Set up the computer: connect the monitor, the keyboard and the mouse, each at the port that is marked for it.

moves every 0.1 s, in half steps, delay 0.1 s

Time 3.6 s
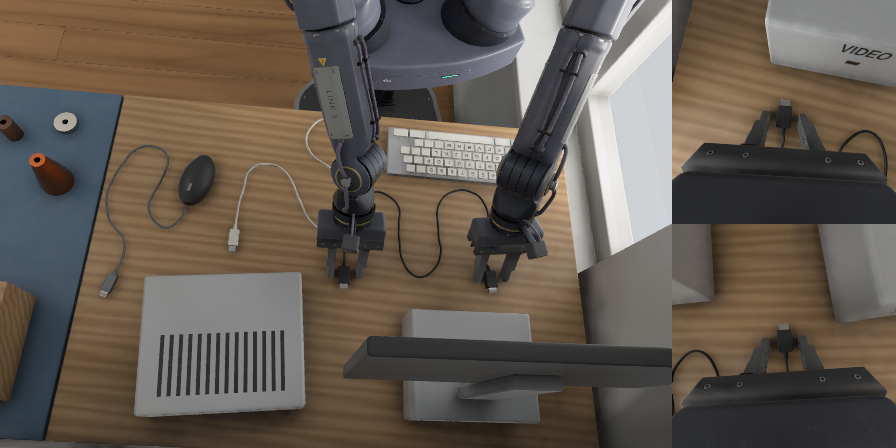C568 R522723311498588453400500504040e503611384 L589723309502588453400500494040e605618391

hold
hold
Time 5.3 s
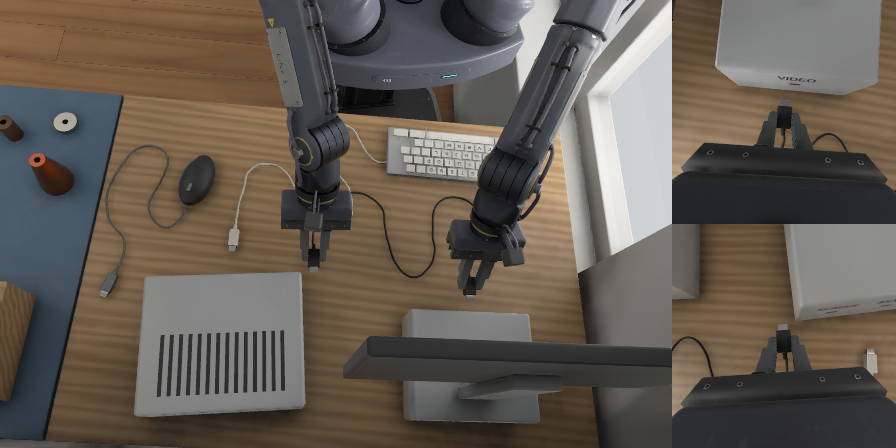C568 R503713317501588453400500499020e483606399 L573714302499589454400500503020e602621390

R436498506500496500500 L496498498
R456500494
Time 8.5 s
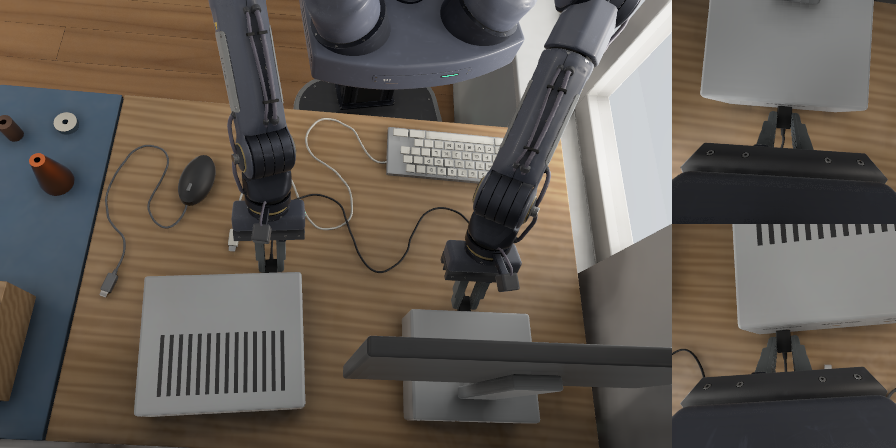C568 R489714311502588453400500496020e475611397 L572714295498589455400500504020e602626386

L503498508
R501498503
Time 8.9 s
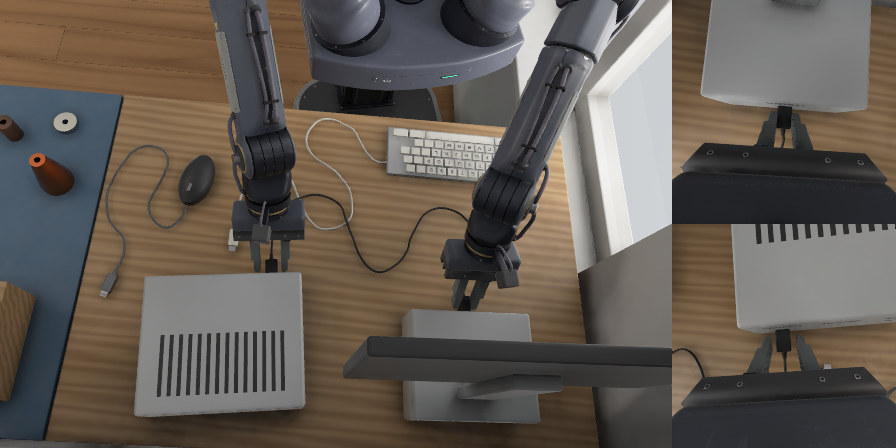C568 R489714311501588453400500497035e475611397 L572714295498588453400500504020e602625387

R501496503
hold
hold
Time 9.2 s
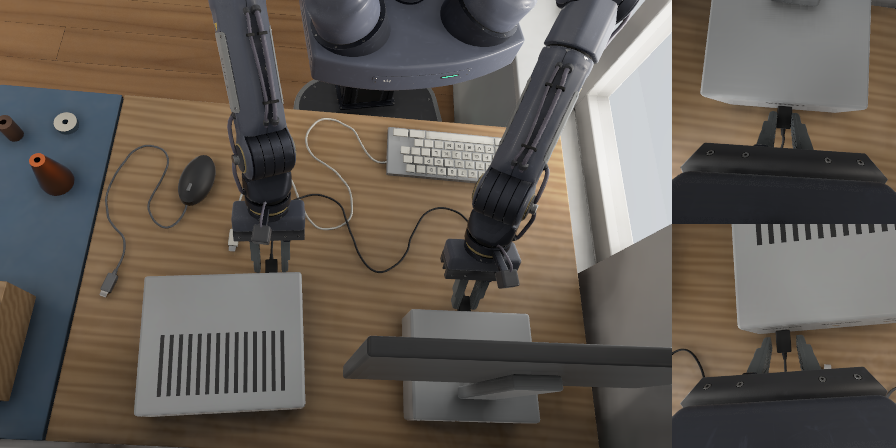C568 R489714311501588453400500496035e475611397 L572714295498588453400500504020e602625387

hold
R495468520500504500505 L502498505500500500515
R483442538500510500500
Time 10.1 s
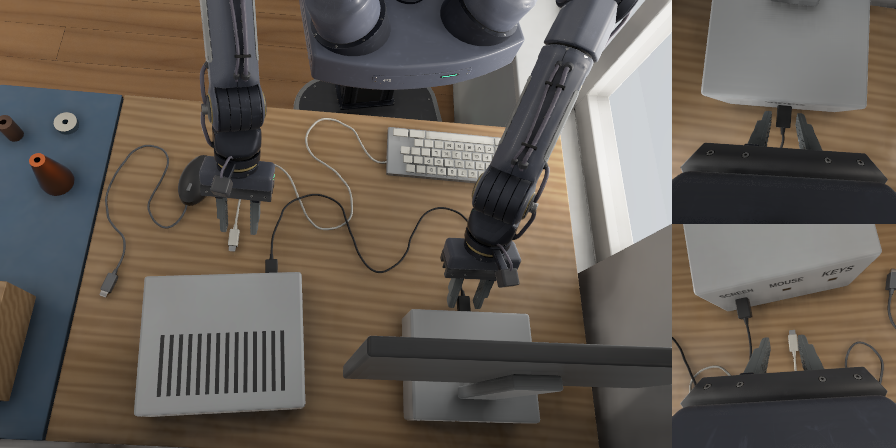C568 R474711328496588453400500509040e473604411 L572714295498588453400500504035e602625387

R495518509
R500504504
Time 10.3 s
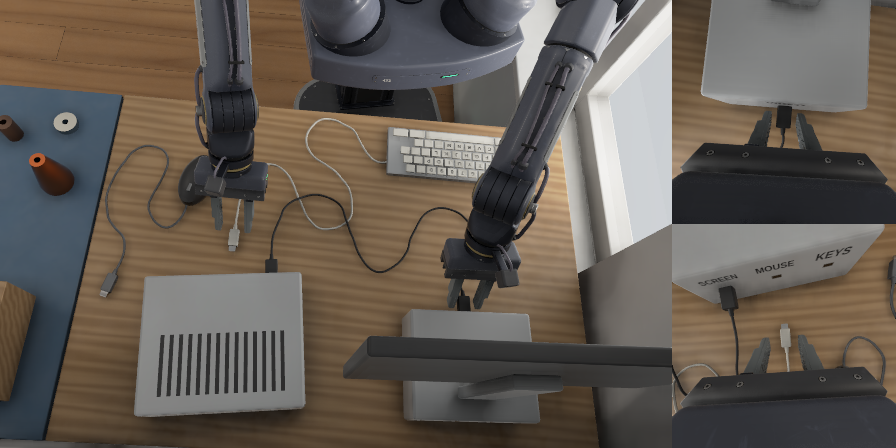C568 R472716330496588453400500509040e472606409 L572714295498588453400500504035e602625387

hold
hold
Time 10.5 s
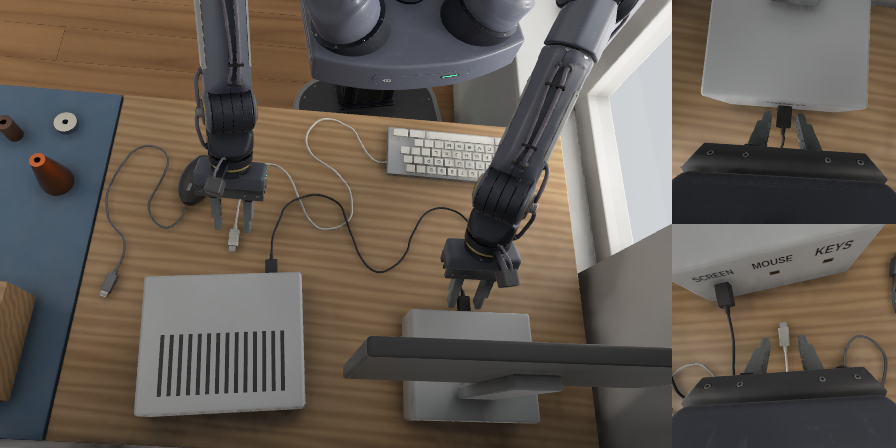C568 R472717330496588453400500509040e472606409 L572714295498588453400500504035e602625387

R501514498
R501530494
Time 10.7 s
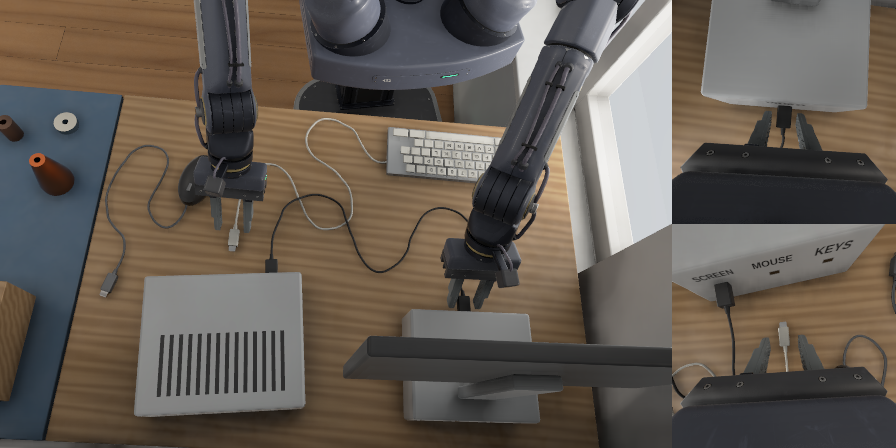C568 R472717330496588453400500509040e472606409 L572714295498588453400500504035e602625387

R503530495
R503522499
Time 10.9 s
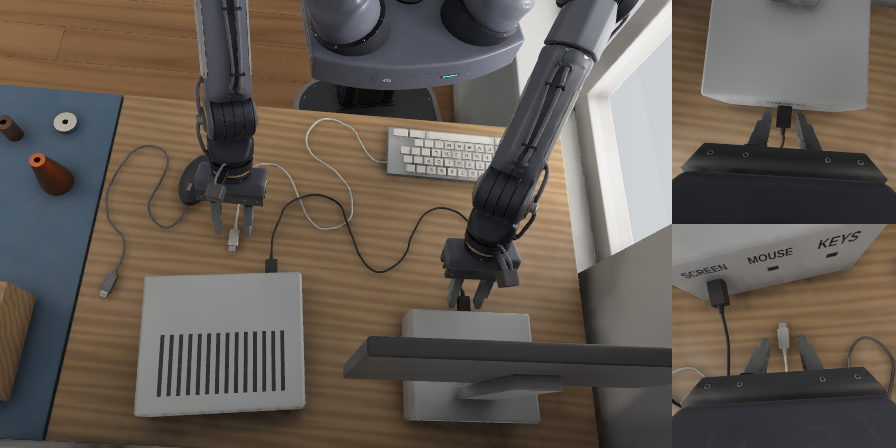C568 R472722329496588453400500509040e473608405 L572714295498588453400500504035e602625387

R502510501
hold
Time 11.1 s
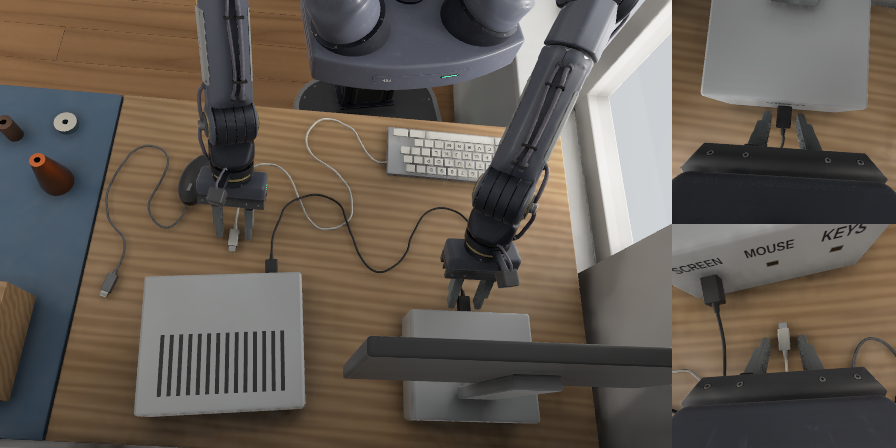C568 R472723329496588453400500509040e473608403 L572714295498588453400500504035e602625387

hold
hold
R501498503500502500460
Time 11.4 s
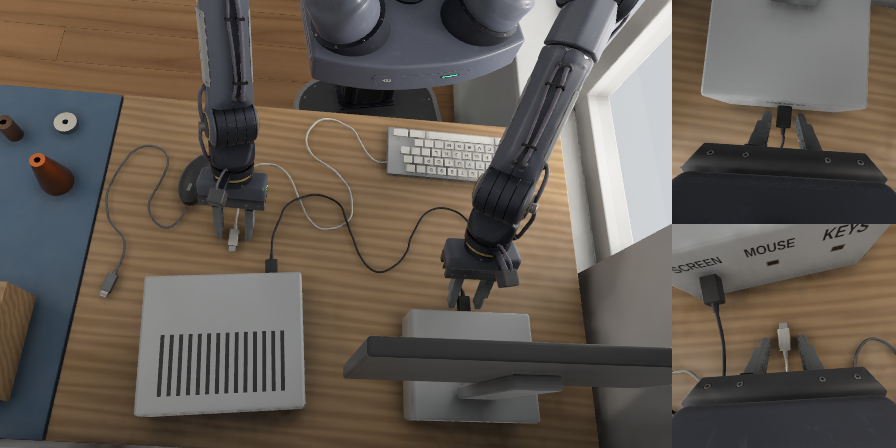C568 R472723329496588453400500509040e474608403 L572714295498588453400500504035e602625387

hold
hold
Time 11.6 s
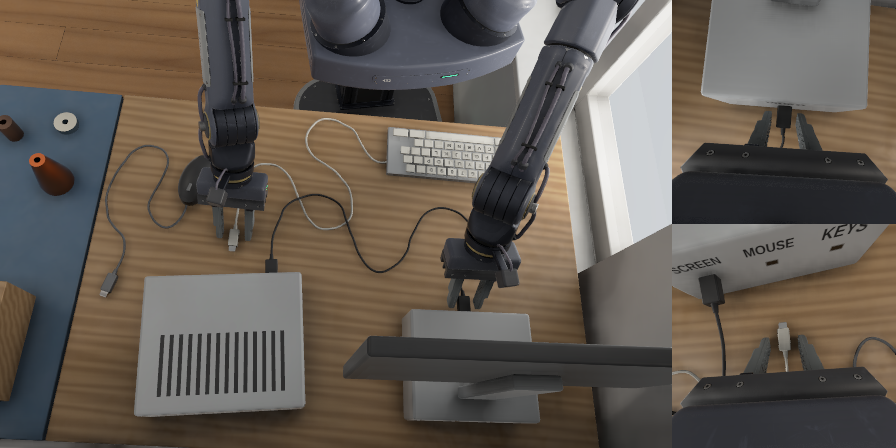C568 R472723329495588453400500510040e474608403 L572714295498588453400500504035e602625387

hold
hold
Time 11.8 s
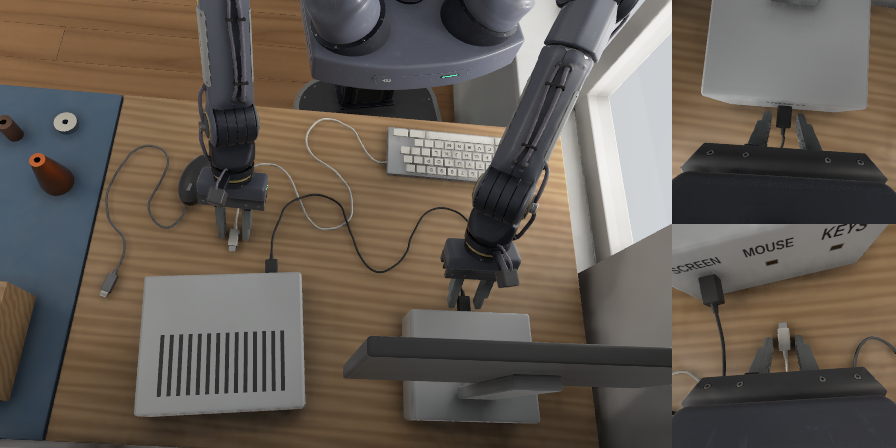C568 R472723329495588453400500510017e474608403 L572714295498588453400500504035e602625387

hold
hold
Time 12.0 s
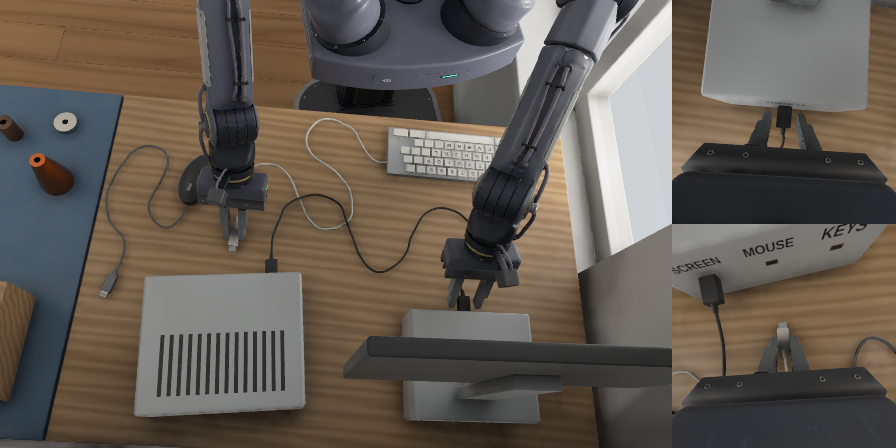C568 R472723329495588453400500510016e474608403 L572714295498588453400500504035e602625387

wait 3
R488474494500494500500 L502472514
R470450485500490500500 L503444529
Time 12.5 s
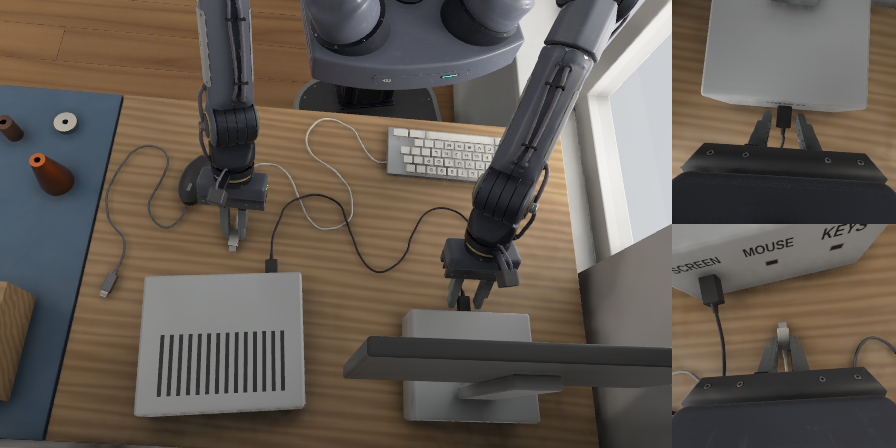C568 R471722328496588453400500508016e471609405 L572712296498588453400500504035e602623388

R447448476500486500500 L502428548500500500500
R435460465500484500500 L503432564
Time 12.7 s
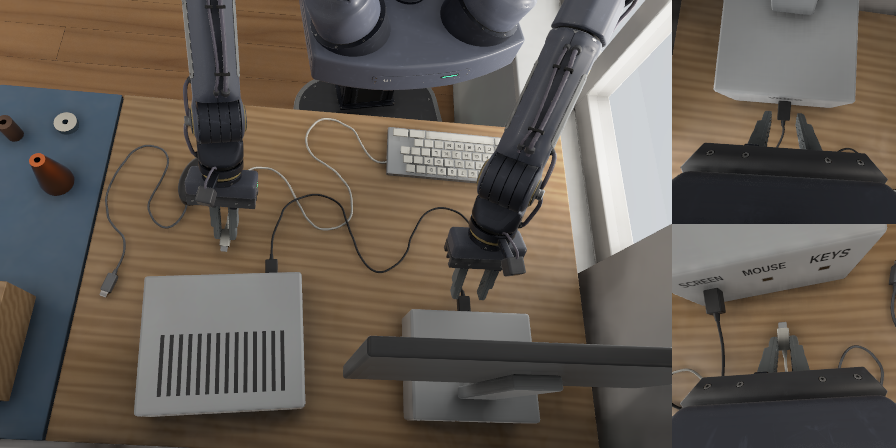C568 R467717326498588453400500505016e468609408 L572706299498588452400500504035e603621390

R433478459498488499500 L505436574
R444490460498492499500 L504440576
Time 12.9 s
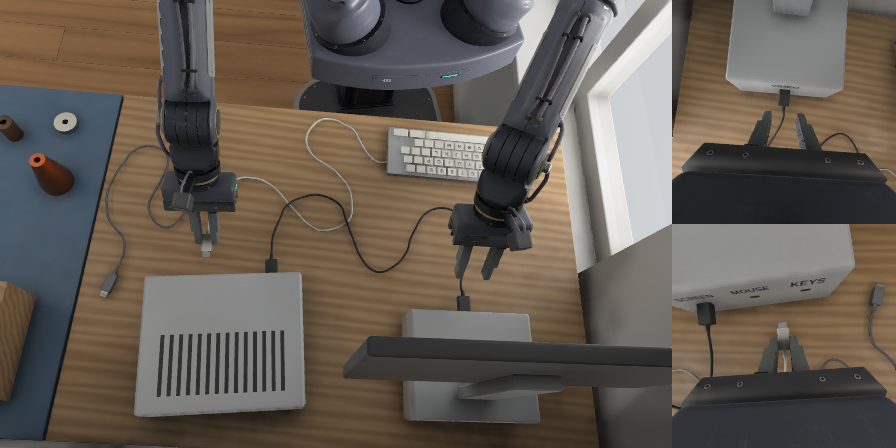C568 R458713321501588453400501498016e459614411 L572697309498588453400500504035e605610400

R463498470499494502500 L506448568
R478500478499498502500 L506454559
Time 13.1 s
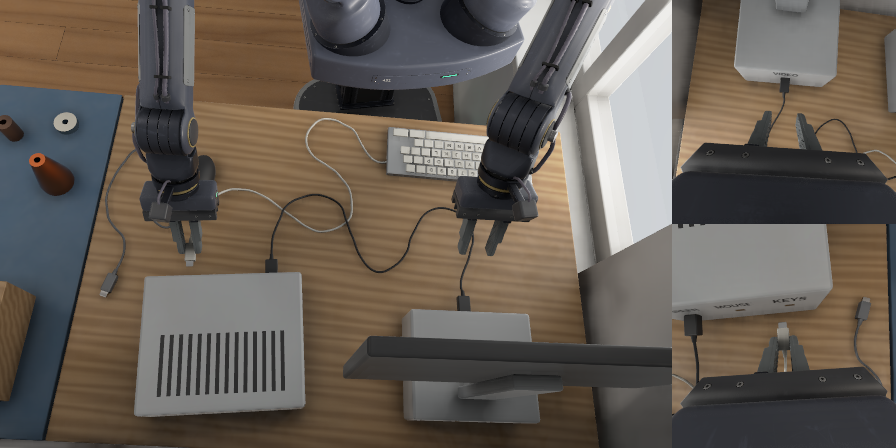C568 R453713317502588453400501496016e456618410 L573691316498588452400500504035e607604406

R490498488 L504466545
L501478530
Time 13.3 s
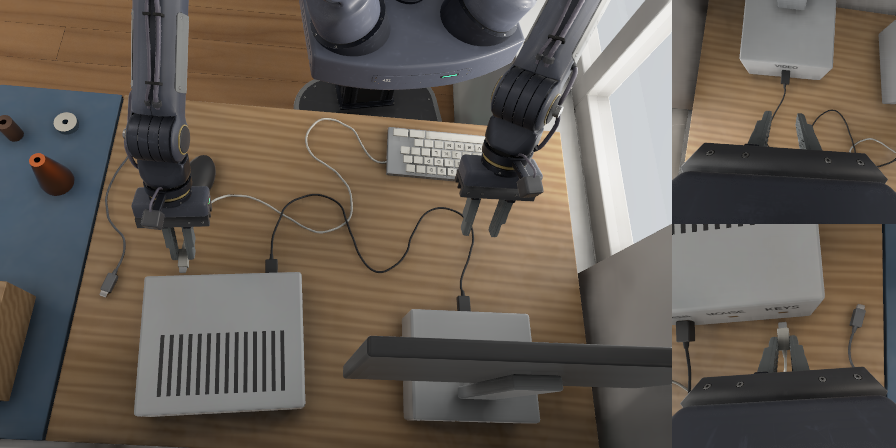C568 R452713315502588453400500496016e456619409 L573688320498588452400500504035e608602409

L502490514
hold
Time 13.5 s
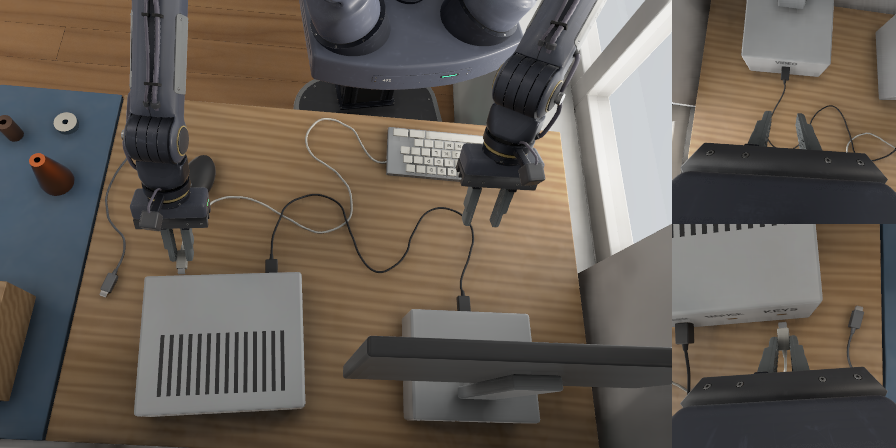C568 R452713315502588453400500496016e456619409 L573686323498588453400500504035e609600412

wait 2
R503498495
R502498487
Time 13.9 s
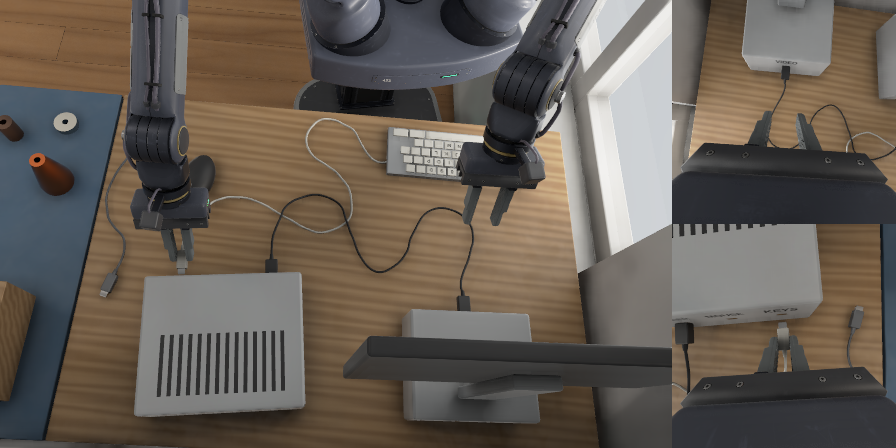C568 R452713315502588453400500496016e456619408 L573686323498588453400500504035e609600412

R502498483
R503498486
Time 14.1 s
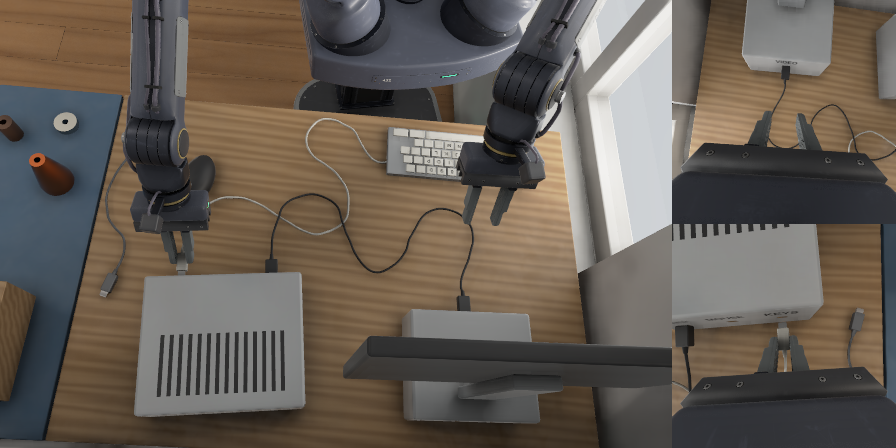C568 R452713313502588453400500496016e456620407 L573686323498588453400500504035e609600412

R503496486
R502498483e495514488
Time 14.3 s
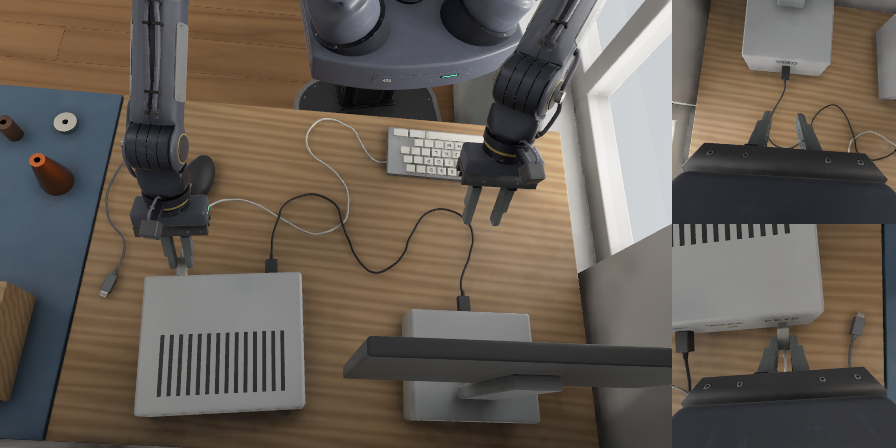C568 R452713312502589453400500496016e456621406 L573686323498588453400500504035e609600412

R502498479
R503498477
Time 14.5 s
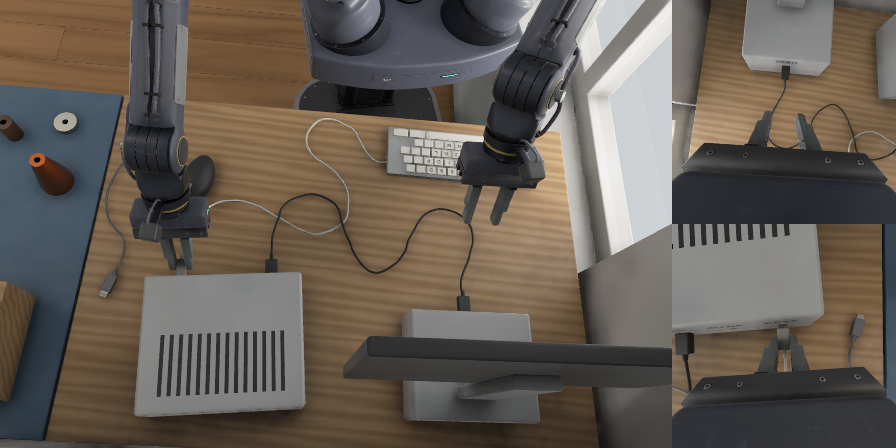C568 R452713311502589454400500496016e455622405 L573686323498588453400500504035e609600412

hold
R502498483
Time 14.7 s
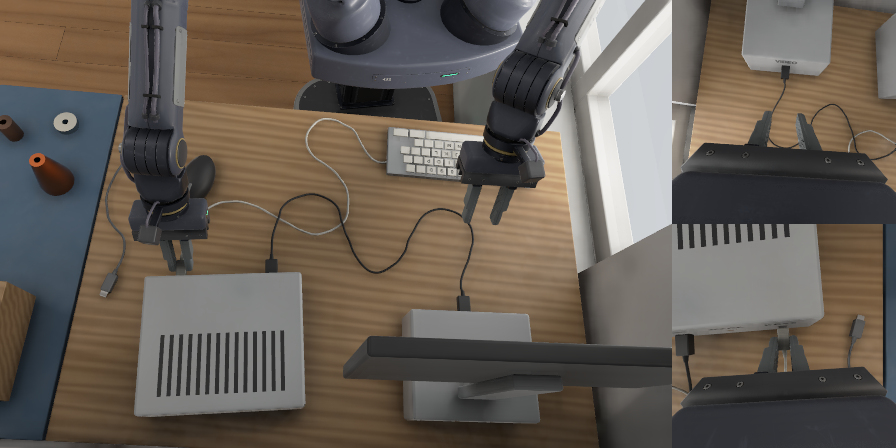C568 R452713310502589455400500496016e455623405 L573686323498588453400500504035e609600412

hold
hold
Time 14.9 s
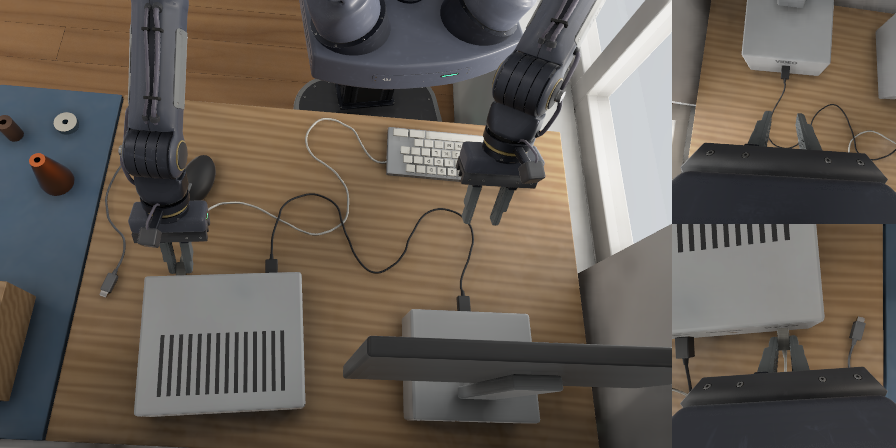C568 R452713310502589455400500496016e455623405 L573686323498588453400500504035e609600412

R502498496
R502498505
R503498508
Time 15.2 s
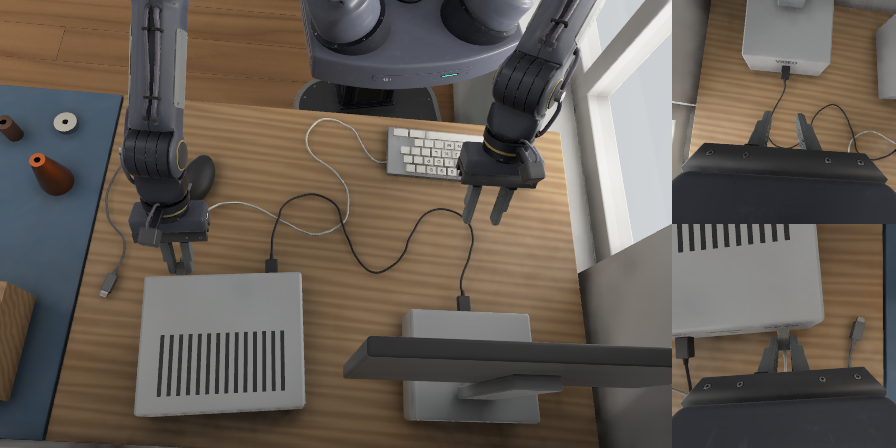C568 R452713310502589454400500496016e455622405 L573686323498588453400500504035e609600412

hold
R504498506500500500500
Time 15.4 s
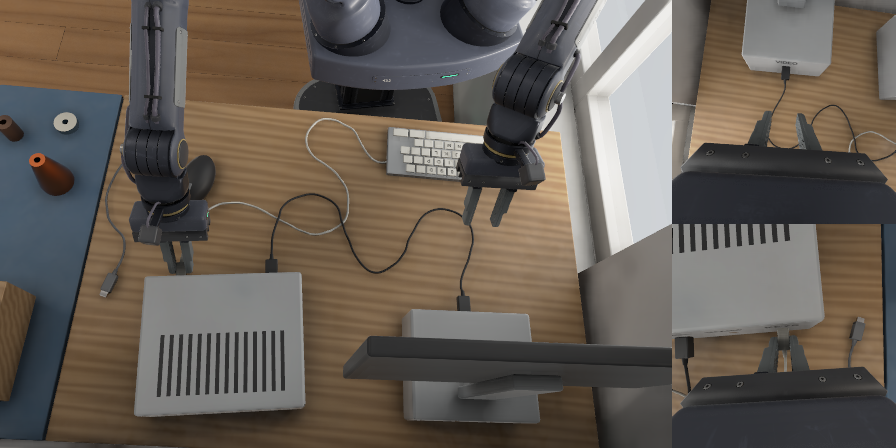C568 R452713310502588453400500496016e456622405 L573686323498588453400500504035e609600412

hold
R504498506500500500515
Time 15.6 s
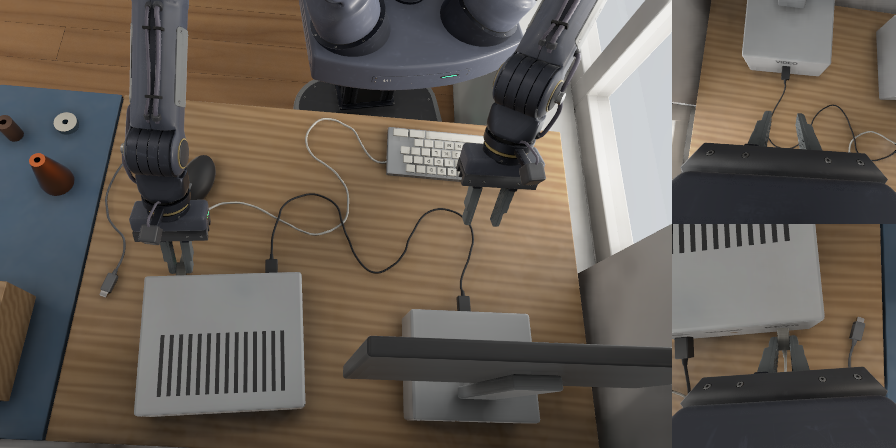C568 R452713310501588453400500497016e456622406 L573686323498588453400500504035e609600412

R503498504
hold
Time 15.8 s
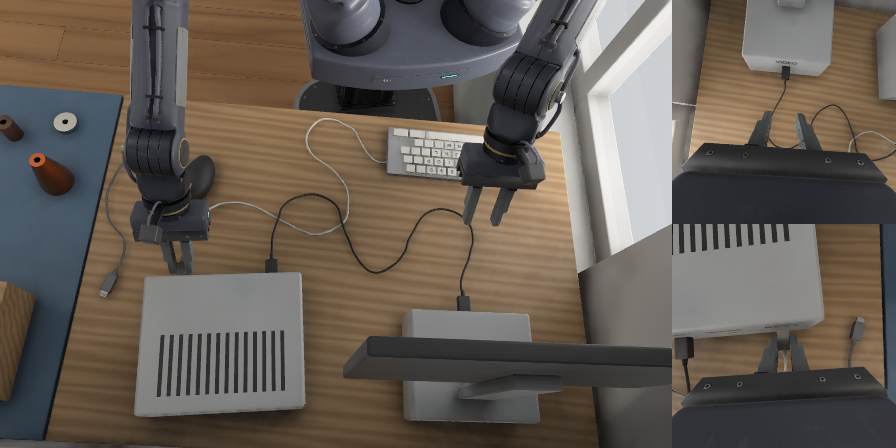C568 R452713310501588452400500497016e456621406 L573686323498588453400500504035e609600412

R503498504
R502496501
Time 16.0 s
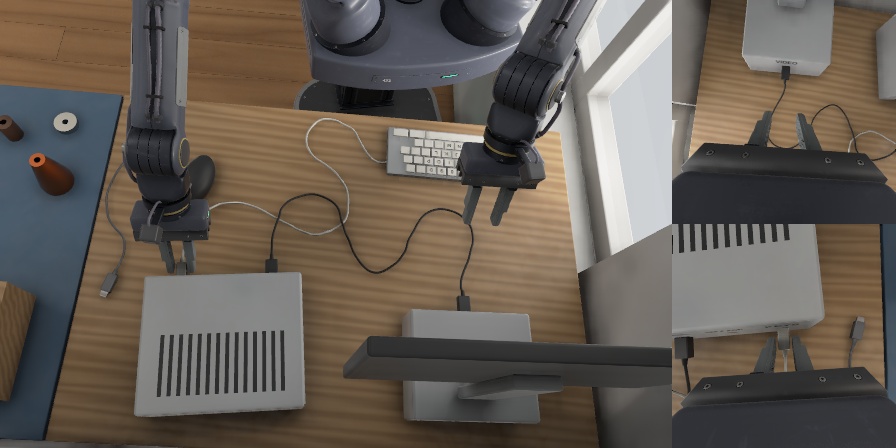C568 R452714310501588453400500497030e456622406 L573686323498588453400500504035e609600412

hold
hold
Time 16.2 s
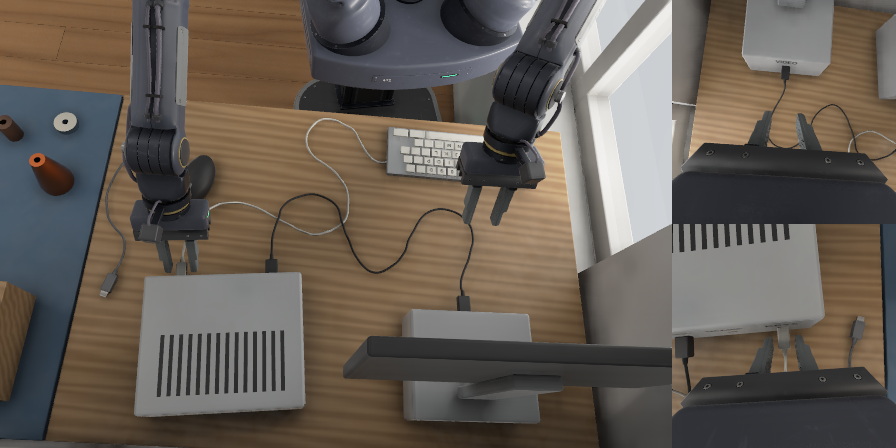C568 R452713310501588453400500497031e456622406 L573686323498588453400500504035e609600412

hold
hold
R494470512500510500509
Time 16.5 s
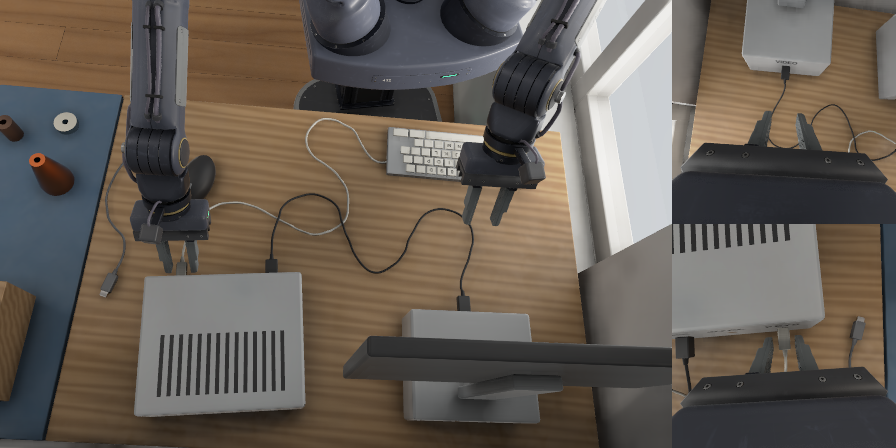C568 R452713310502588453400500497031e456622406 L573686323498588453400500504035e609600412

R481444524500522500500
R452450520500530500500
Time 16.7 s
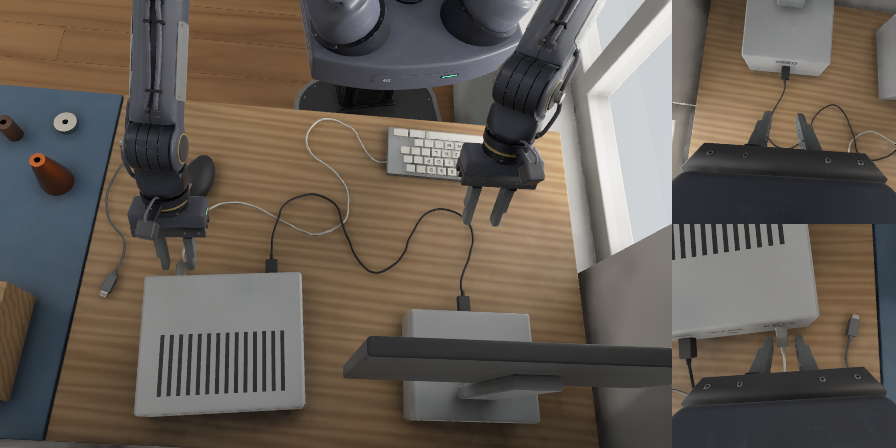C568 R450708312498588453400500505038e458617408 L573686323498588453400500504035e609600412

R419478509500534500500
R401500492500534500500
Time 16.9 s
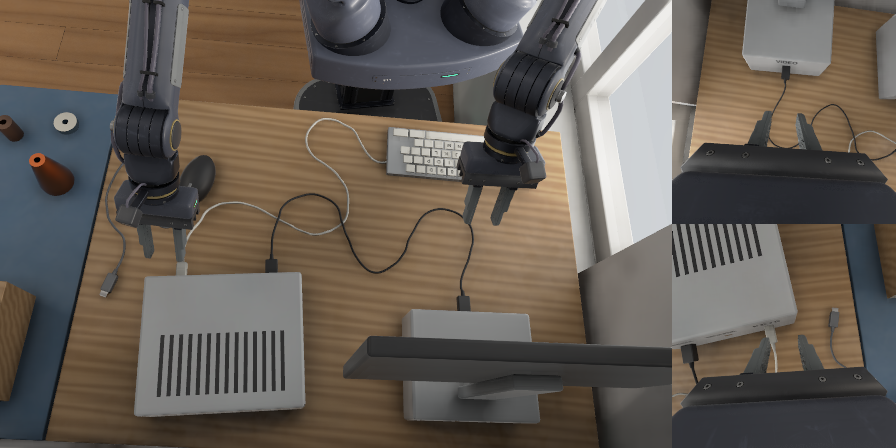C568 R444705313494588453401500514040e459616409 L573686323498588453400500504035e609600412

R400510481500530500500
R420530480500520500500
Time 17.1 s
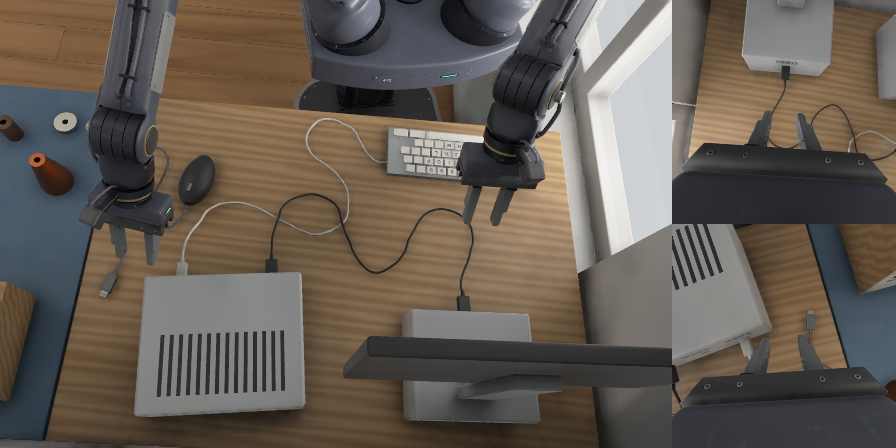C568 R430706311487588455404501529040e457620406 L573686323498588453400500504035e609600412

R439548487
R462546494e473546482
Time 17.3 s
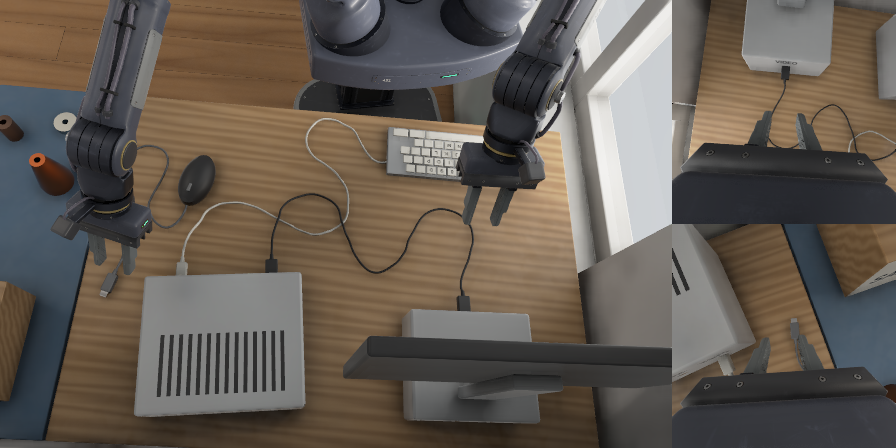C568 R425710309485588456405501532040e456623404 L573686323498588453400500504035e609600412

R483532498499502502500e483530489
R496514500
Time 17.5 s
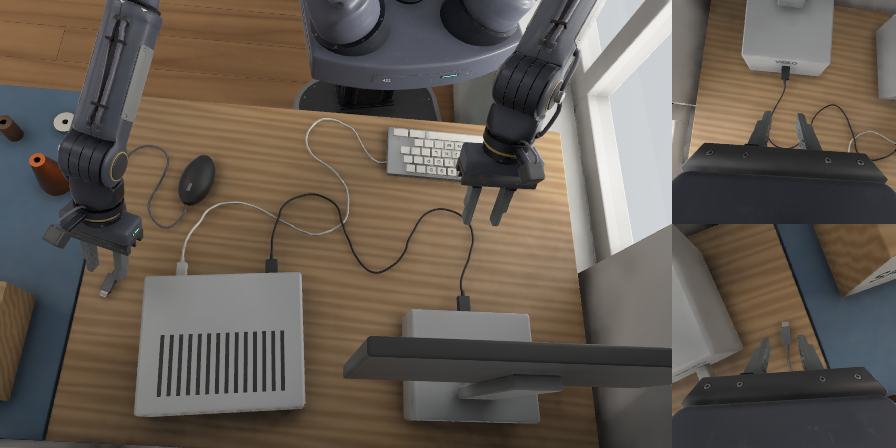C568 R421716309485588456406500533040e452629402 L573686323498588453400500504035e609600412

R499502502
hold
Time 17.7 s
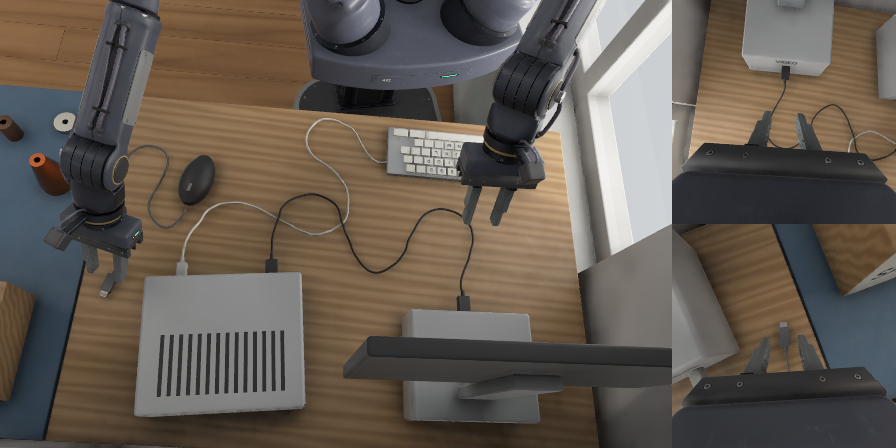C568 R421716309484588456406500533040e452629401 L573686323498588453400500504035e609600412

hold
R501514498
R498530495
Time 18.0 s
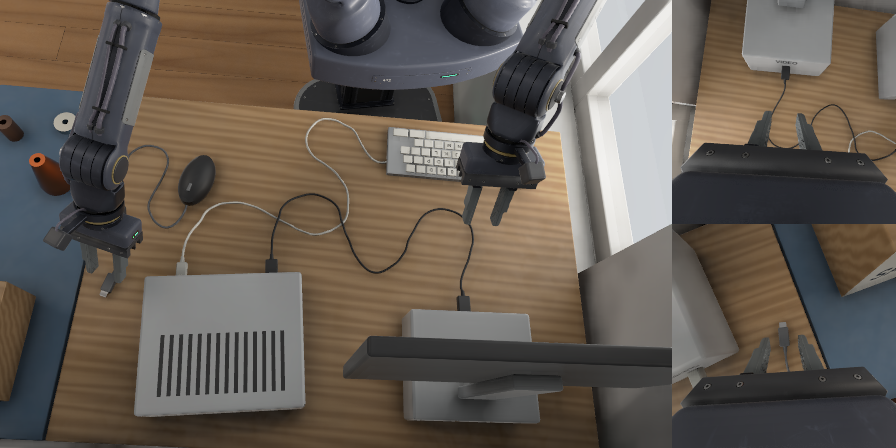C568 R420717309484588456406500533040e452629401 L573686323498588453400500504035e609600412

R498532495
R501522498
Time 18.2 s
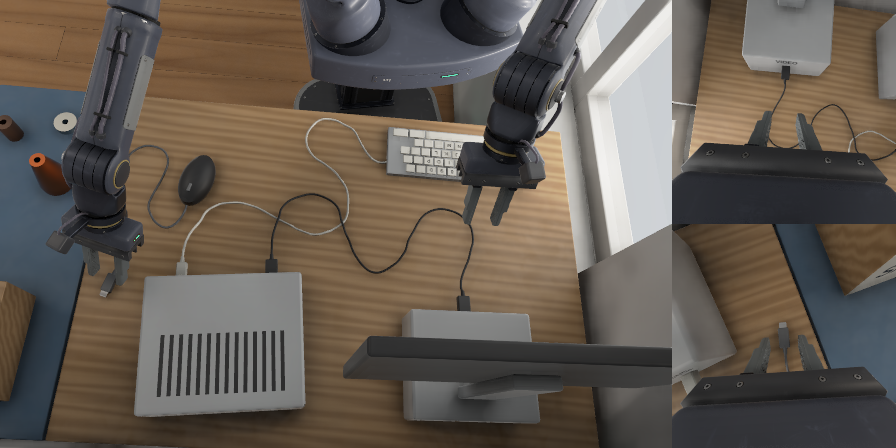C568 R420721308484588456406500533040e451633399 L573686323498588453400500504035e609600412

R502510501
hold
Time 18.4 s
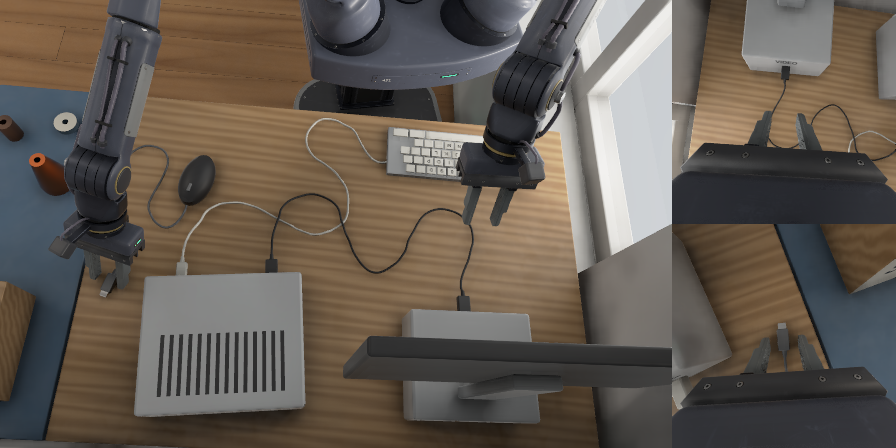C568 R420723307484588456406500533040e451633399 L573686323498588453400500504035e609600412

hold
R502498501500500500460
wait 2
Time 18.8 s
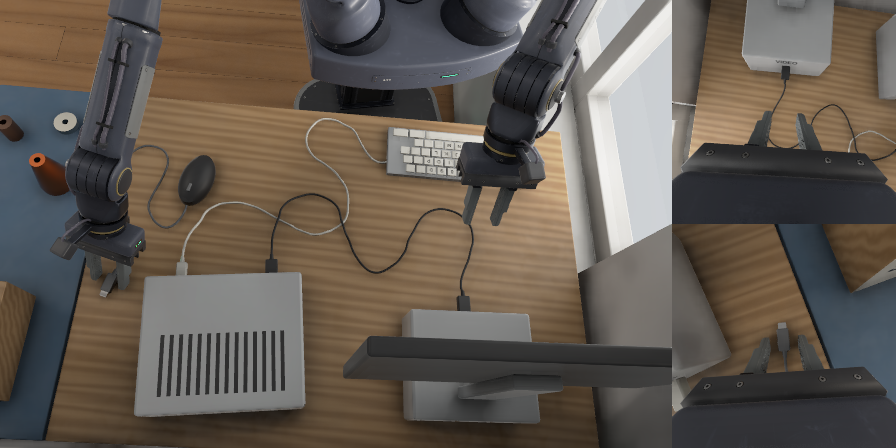C568 R420723307484588456406500533040e451633399 L573686323498588453400500504035e609600412

hold
hold
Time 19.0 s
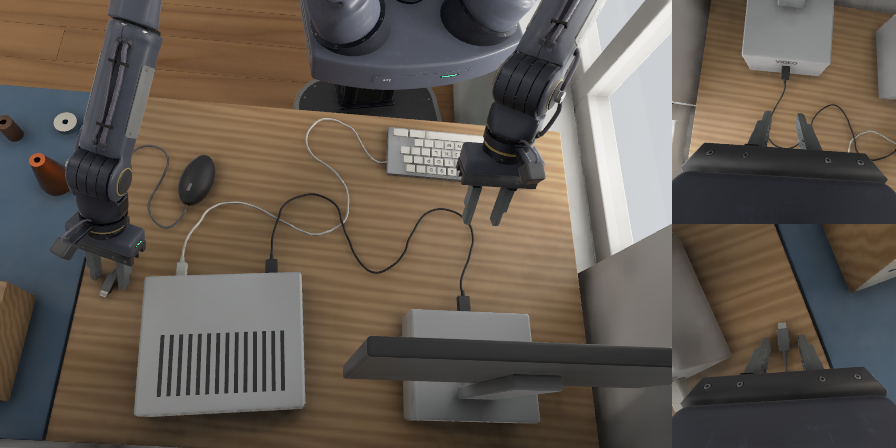C568 R420723307484588456406500533029e451634399 L573686323498588453400500504035e609600412

hold
hold
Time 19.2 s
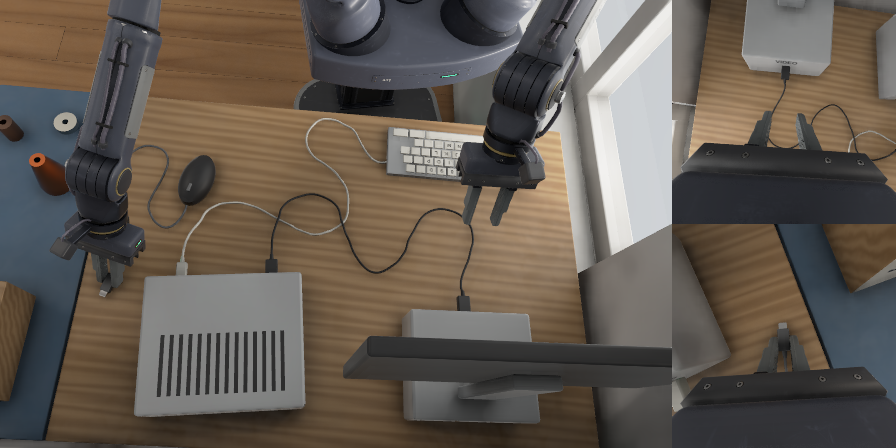C568 R420723307484588456406500533016e451634399 L573686323498588453400500504035e609600412

hold
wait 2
R512468508500494500500
